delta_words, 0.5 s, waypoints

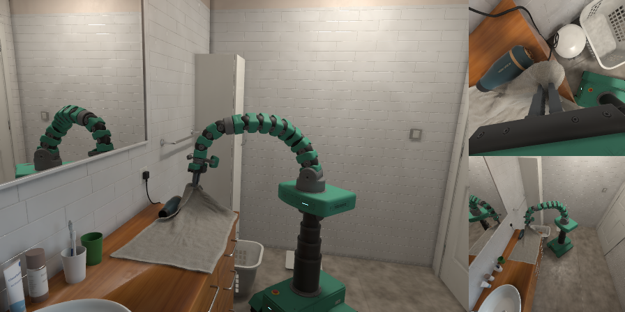R -198 486 1580, -15 99 -3, 51 10 86, 8. Camera 799, 1 20 98, 100 -3 0

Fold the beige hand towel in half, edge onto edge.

R left 11 up 53 near 49 tipnear 5 cw 19 tipleft 2 close 7
